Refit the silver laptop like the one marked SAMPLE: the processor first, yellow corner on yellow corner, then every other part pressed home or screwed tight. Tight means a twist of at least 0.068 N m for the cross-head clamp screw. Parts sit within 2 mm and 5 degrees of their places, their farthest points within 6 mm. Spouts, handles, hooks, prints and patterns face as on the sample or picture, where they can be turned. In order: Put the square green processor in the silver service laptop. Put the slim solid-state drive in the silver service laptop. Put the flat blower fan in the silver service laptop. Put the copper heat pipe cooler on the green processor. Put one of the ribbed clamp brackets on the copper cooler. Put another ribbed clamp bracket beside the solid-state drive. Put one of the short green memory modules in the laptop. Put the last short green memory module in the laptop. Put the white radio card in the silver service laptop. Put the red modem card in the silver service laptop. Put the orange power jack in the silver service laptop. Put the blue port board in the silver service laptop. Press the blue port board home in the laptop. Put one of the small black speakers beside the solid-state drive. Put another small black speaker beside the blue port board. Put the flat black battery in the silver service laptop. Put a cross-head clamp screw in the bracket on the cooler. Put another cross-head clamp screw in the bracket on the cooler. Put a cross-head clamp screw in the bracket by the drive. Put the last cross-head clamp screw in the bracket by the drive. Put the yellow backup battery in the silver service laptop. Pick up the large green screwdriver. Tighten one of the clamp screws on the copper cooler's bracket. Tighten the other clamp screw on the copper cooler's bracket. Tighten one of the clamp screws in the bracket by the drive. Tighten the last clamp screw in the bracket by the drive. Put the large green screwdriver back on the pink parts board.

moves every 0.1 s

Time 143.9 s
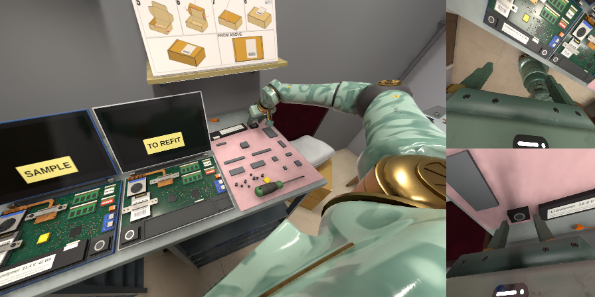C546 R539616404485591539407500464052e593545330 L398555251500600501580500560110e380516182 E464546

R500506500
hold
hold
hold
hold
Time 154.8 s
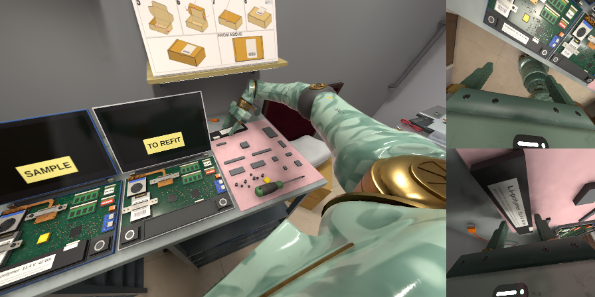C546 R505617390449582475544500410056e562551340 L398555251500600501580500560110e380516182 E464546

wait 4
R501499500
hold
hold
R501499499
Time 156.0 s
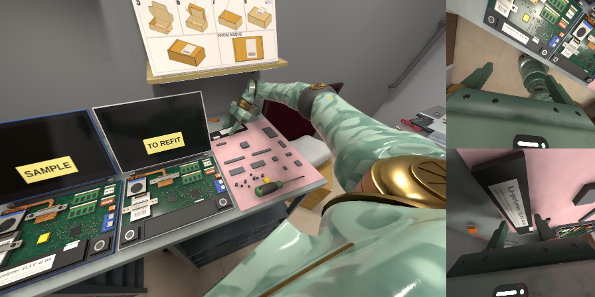C546 R505617390449582475544500410046e562551341 L398555251500600501580500560110e380516182 E464546

hold
hold
R502495497500501500500
R505487494500503500500
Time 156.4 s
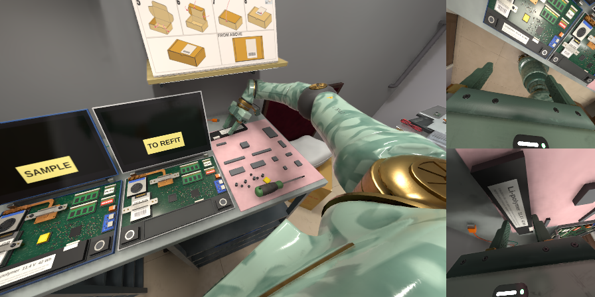C546 R506617389449583475543499410046e564551340 L398555251500600501580500560110e381516182 E464546

R508480488500509500500
R512477480500519500500
R513477476500526501500
R508482474500530501500
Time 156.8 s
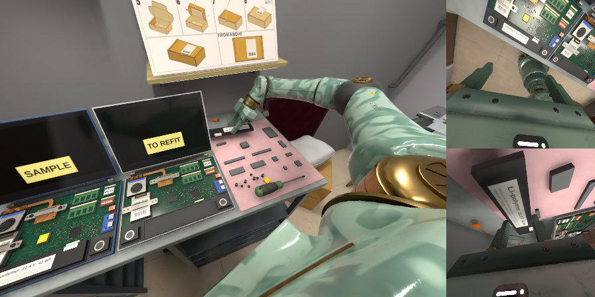C546 R510608383445583490518501402046e585545334 L398555251500600501580499560110e380516182 E464546

R501490473499533501500
R496494472499534501500
R494497472499533501500
R493498473498531501500
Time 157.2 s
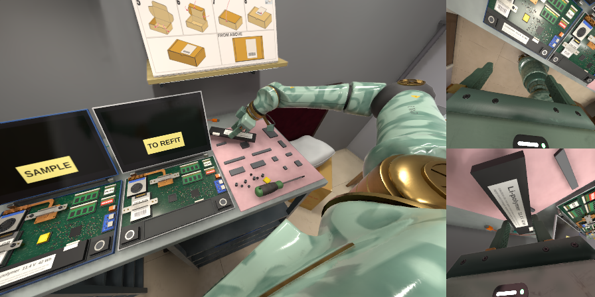C546 R509605372447583519469501405046e599543325 L398555251500600501580499560110e380516182 E464546

R492499473498532501500
R493500474499534500500
R492500472500537500500
R490499471500540500500
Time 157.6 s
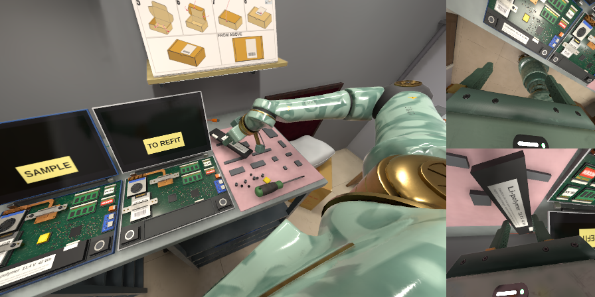C546 R506606359462583542426500433046e597544327 L398555251500600501580500560110e380516182 E464546

R489499473499535501500e456491527
R492499481499525501500e456473523
R496499489500518499500e461470517
R497499490500516499500e464477513 L501499499
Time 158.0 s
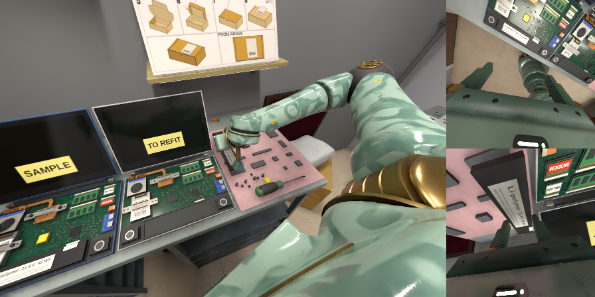C546 R503605351481582554405499468046e580536337 L398555251500600501580500560110e381516182 E464546

R497499489500515500500e464483509
R495499488500516500500e465490508
R491499481500525499500
R487500473500536499500
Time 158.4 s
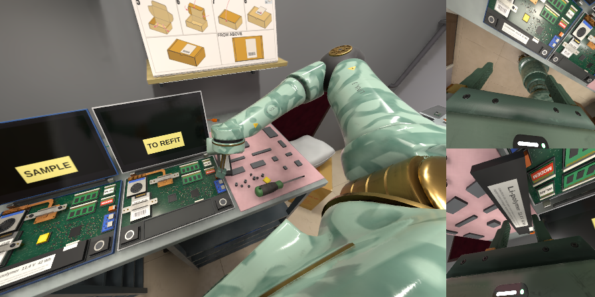C546 R500605345498582557400500498046e561531341 L398555251500600501580500560110e380516182 E464546

R484499468500540499500e425494501
R484499465500541500500e431495494
R484498464500542500500e442505491
R484499464499542500500e453514490
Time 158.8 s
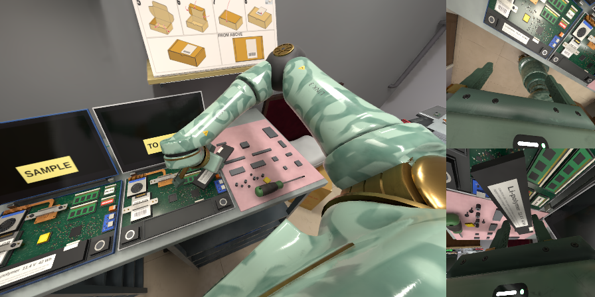C546 R493605330533582548418500557046e532531339 L398555251500600501580500560110e380516182 E464546

R481500460499542500500e458514488
R477500456500539500500e461516486
R472499451500528500500
R468500448500515500500
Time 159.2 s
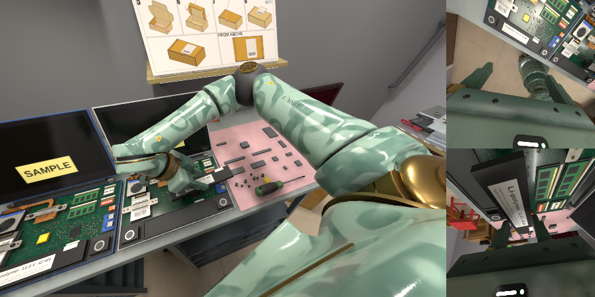C546 R483605311553581523460500592046e514538332 L398555251500600501580500560110e380516182 E464546

R467504449500506501500
R469509454
R479515469499500501500
R490519485
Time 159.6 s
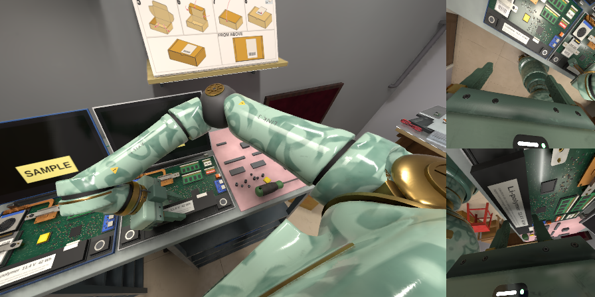C546 R471609292554581520466500594046e498545321 L398555251500600501580499560110e381516182 E464546

R497514495
R499505499
hold
hold
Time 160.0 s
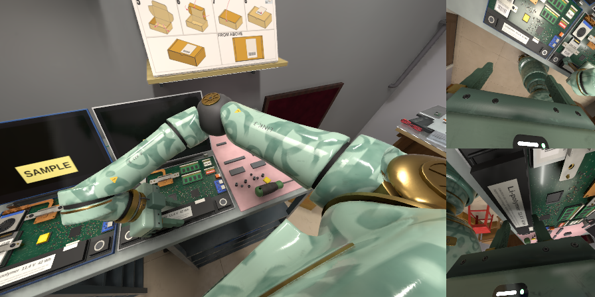C546 R470613290554582520465500594046e497548320 L398555251500600501580500560110e381516182 E464546

R500502500
R500505501501500499500
R500506501
R500505500
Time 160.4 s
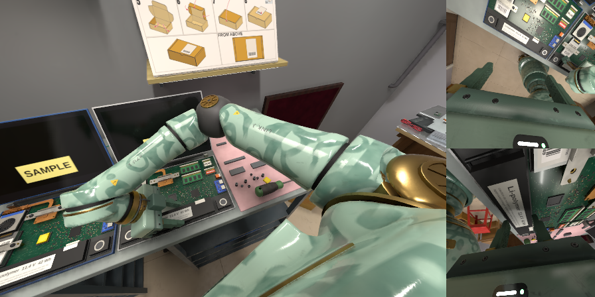C546 R470615291554581521465500594046e497549319 L398555251500600501580499560110e381516182 E464546

R500503499
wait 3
R501500501
hold
R501501501
R501502501
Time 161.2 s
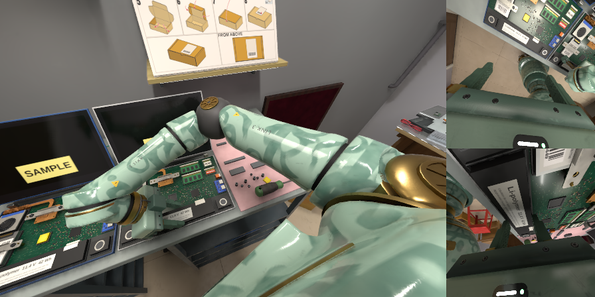C546 R470615291555581520465500594046e497550319 L398555251500600501580499560110e380516182 E464546

R502505502
R503507502
R503507502
hold
R502504502
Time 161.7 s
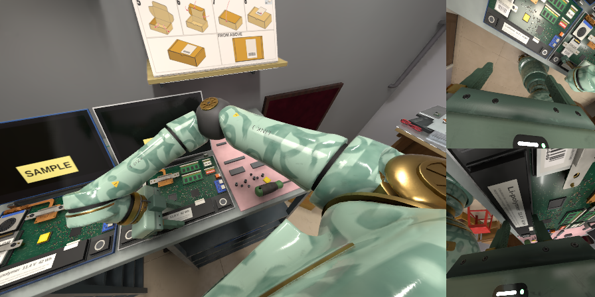C546 R470616291555581520465500594046e496550319 L398555251500600501580499560110e380516182 E464546

R502503502500500500510
R502502502500501500504
hold
hold
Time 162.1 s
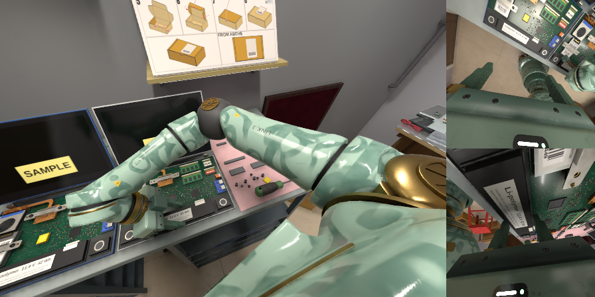C546 R470616291555581520466500594050e497550319 L398555251500600501580499560110e380516182 E464546

hold
hold
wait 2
R500497500 L501497499
R500492499e500488497 L501491499e502490498
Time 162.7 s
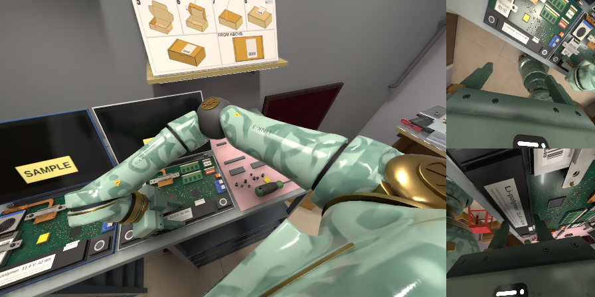C546 R470616291555581520466500594050e497550319 L398554251500600501580499560110e381516182 E464546

R500484499501500501500e501477495 L501484499e504481497
R501477499e501470494 L501477499e505476497
R501474499e502469494 L501474499e505475498
R500476500e502471494 L500476500e505475498
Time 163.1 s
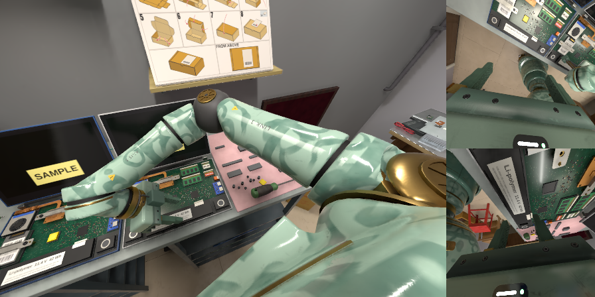C546 R468614294554582521466499594050e495547320 L396553253500600501580499560110e380515184 E464546

R500480500e502475494 L500480500e504478498
R500481500e501476494 L501481499e503479498
R500480500e501476494 L501480500e503479498
R500480500e501476494 L500480500e503479499
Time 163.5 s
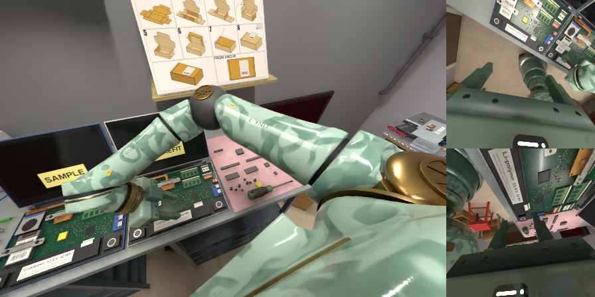C546 R466614296554582520466499594050e494545320 L394553256500600501580499560110e380514186 E464546

R501481500e501476494 L500481500e503479499
R500482500e501476494 L500482500e503478499
R500485500e500479493 L500486500e502480499
R500492500499500500500e499485495 L500492501e501487499
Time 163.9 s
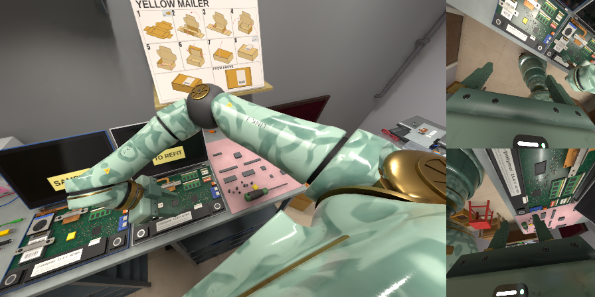C546 R464616299554582520466499594050e493543319 L392555258500600501580500560110e380514188 E464546

hold
R500500500
hold
hold
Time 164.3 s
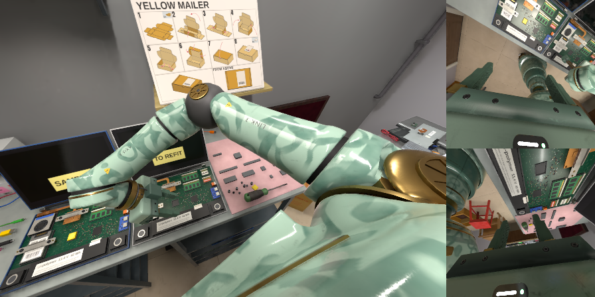C546 R464617299554582520466500594050e493542319 L392555258500600501580499560110e380513188 E464546

R502498500500499500500
R507497504499498500500
R515496509497495500468
R527500517489485502500
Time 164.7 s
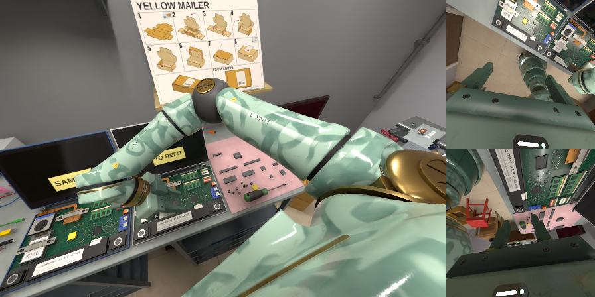C546 R469616302552583520459504591030e496541322 L392555258500600501580499560110e380513188 E464546

R536506524482475504500
R540509526479468505500 L501499500
R539511525479465506500
R537512523480463506500
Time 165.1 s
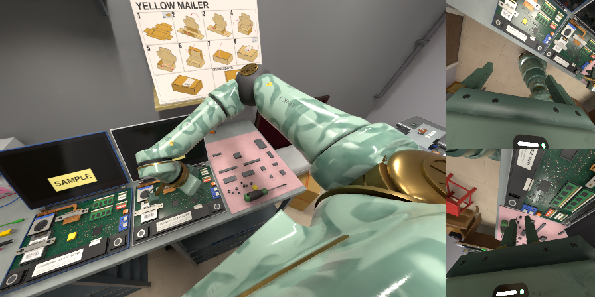C546 R485621313537592514421523556018e518539337 L392555258500600501580499560110e380513188 E464546

R537512524482462507500
R538513525484461508500
R538515524485461508500
R538515525487460509500
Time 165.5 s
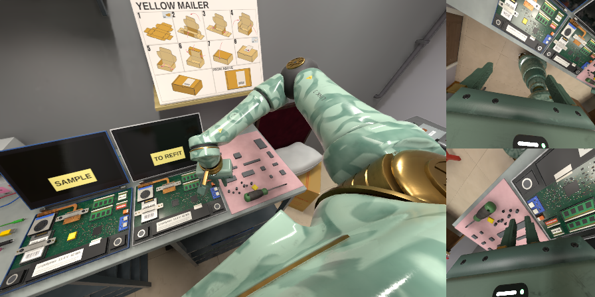C546 R502627324519598507402519496018e546538344 L392555258500600501580499560110e380513188 E464546

R537515524489460510500
R538517524492461510500e571513487
R537518525495465509500e565518482
R529519519497477506500e545517484
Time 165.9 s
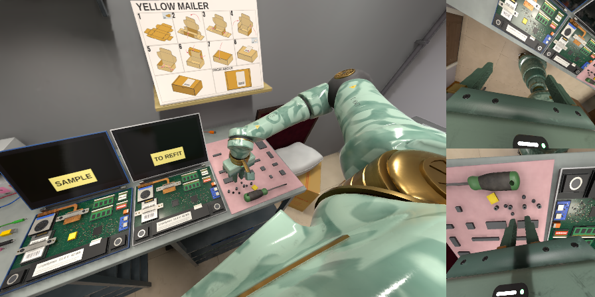C546 R518635335502600501417502444018e576542339 L392556258500600501580499560110e380513188 E464546

R518518512499490503500e522515490
R507511506500497501500e508507496
hold
hold
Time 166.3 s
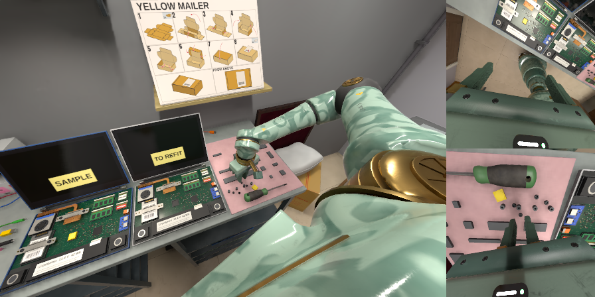C546 R521639337501600500420501440018e582546337 L392556258500600501580499560110e380513188 E464546

R501500499
R501501500
R500505499500501500500
R500510498
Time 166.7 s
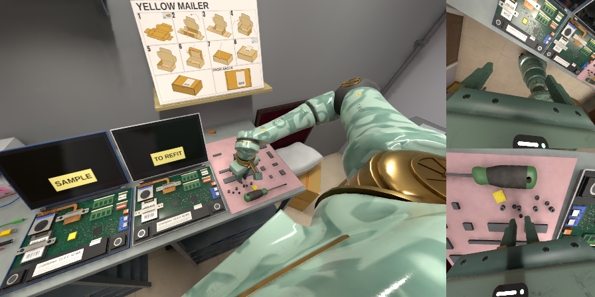C546 R521641336501600500420501441018e582546337 L392556258500600501580499560110e380513188 E464546

R500513498500501500500
R500511499
R500506500
hold
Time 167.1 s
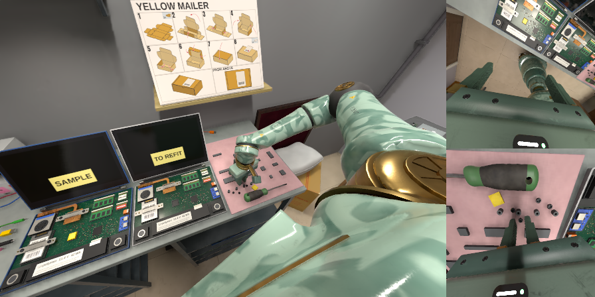C546 R521645336501600500419501441018e580549337 L392556258500600501580499560110e380513188 E464546

hold
R501500499500500500482
hold
hold
R500500500
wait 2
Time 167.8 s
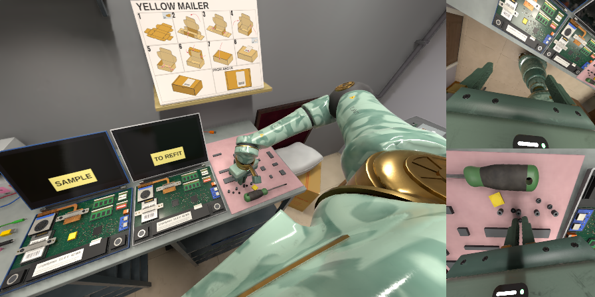C546 R521645336501600500419501441008e580549337 L392556258500600501580499560110e380513188 E464546

R500490500
R498480500500499500500
R486473498500493500500
R471472496500486500500
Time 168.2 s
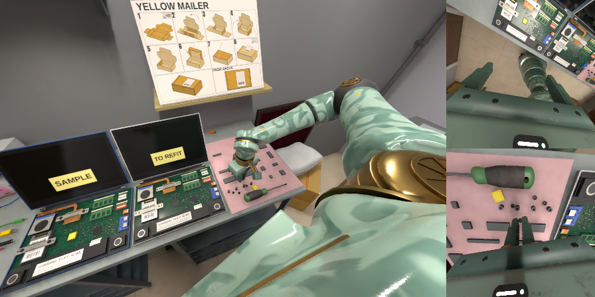C546 R518638336501600500422501438008e580546337 L392556258500600501580500560110e380513188 E464546

R456482495500480500500
R445494494500475500500e443494517
R440499494500473500500
R441499494500473500500
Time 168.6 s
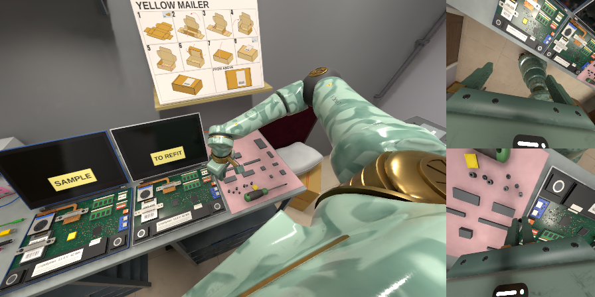C546 R497633333501600500448501415008e559542343 L392555258500600501580500560110e380513188 E464546

R441499493500473501500
R441500493500474501500
R441500494500473501500
R441500494500473501500
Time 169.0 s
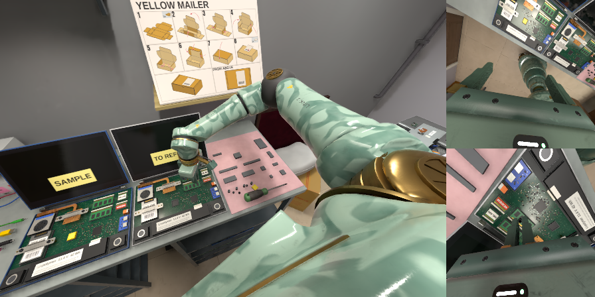C546 R470633330501600500487500401008e532543342 L392555258500600501580500560110e380513188 E464546

R441500494500473501500
R442500494501474501500
R444503495501477501500
R448506495500482501500
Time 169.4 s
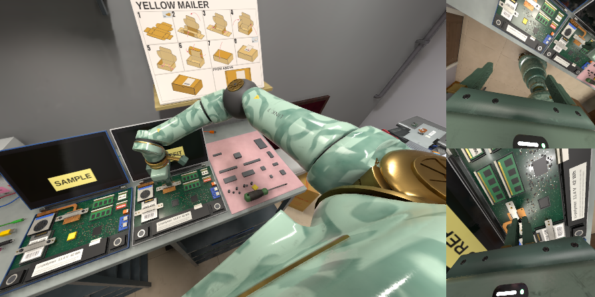C546 R445633327501600500525500403008e509547332 L392555258500600501580500560110e380513188 E464546

R464511497500490501500
R482515499501496501500
R495511501
R500504502
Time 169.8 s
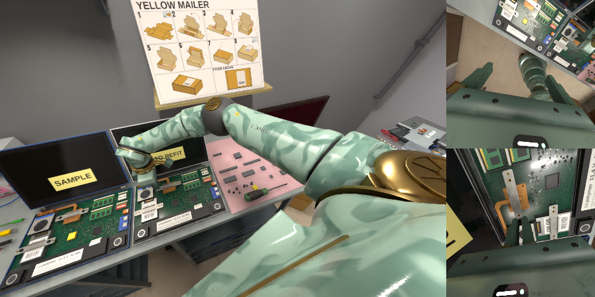C546 R434638326501600501535501406008e500552324 L392555258500600501580500560110e380513188 E464546

hold
hold
R501500500
hold
R501500500
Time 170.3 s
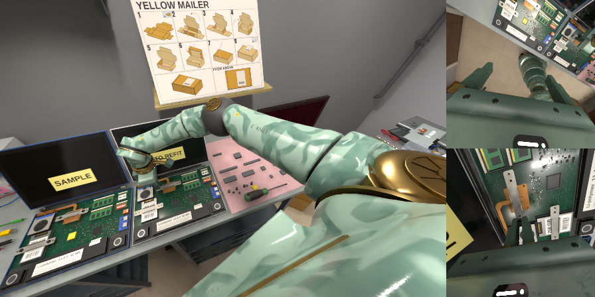C546 R434638327500600501535501406008e500552324 L392555258500600501580499560110e380513188 E464546

R501500501
hold
hold
hold
R500502499
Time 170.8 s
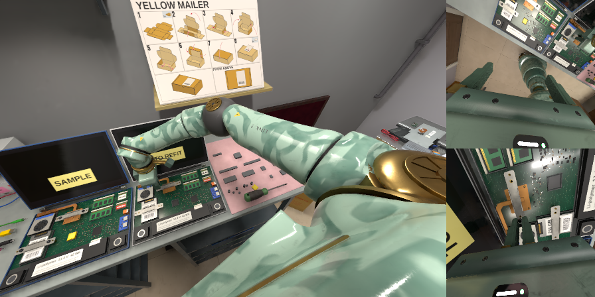C546 R434638327500600501534501406008e500552325 L392555258500600501580499560110e380513188 E464546

R500504499499500500500
R500505500
R500504500
hold
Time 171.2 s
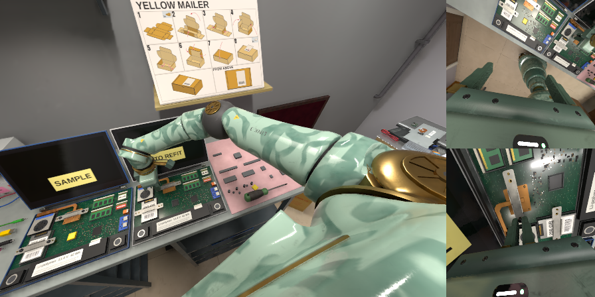C546 R434640327500600500534500406008e500554324 L392555258500600501580499560110e380513188 E464546

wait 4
R500500500
R500501500
hold
R501501500
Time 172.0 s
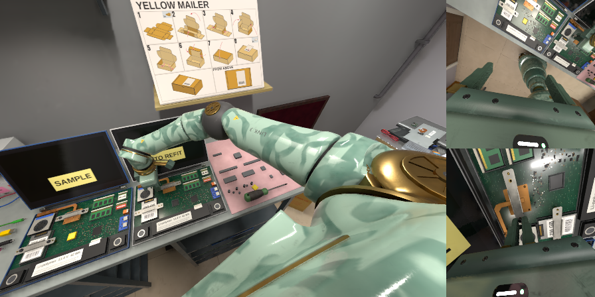C546 R434641327500600500535500406008e499555324 L392555258500600501580499560110e380513188 E464546

R501501500
R500501500
hold
hold
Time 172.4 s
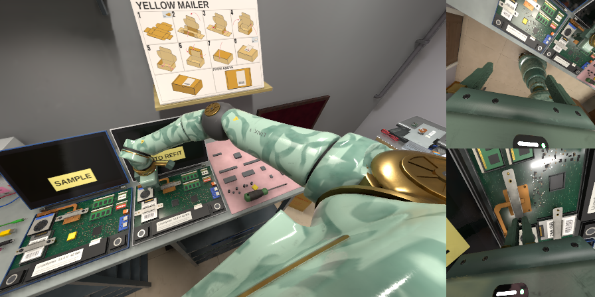C546 R434641327501600500535500406008e499555323 L392555258500600501580499560110e380513188 E464546

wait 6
R499500500500500500510
R499500500500500500507
hold
hold
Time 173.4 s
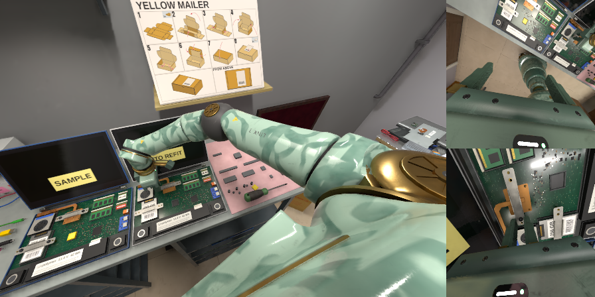C546 R434642327501600500535500406015e499555323 L392555258500600501580499560110e380513188 E464546

R501499499
hold
hold
hold
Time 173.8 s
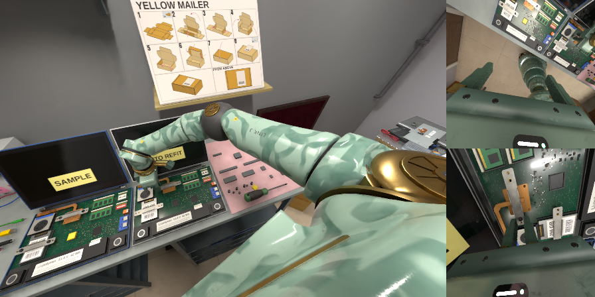C546 R434641327501600500535500406015e499555323 L392555258500600501580499560110e380513188 E464546

R502490500
R507481499500501500503
R527483499500506500500
R548490498500511500500
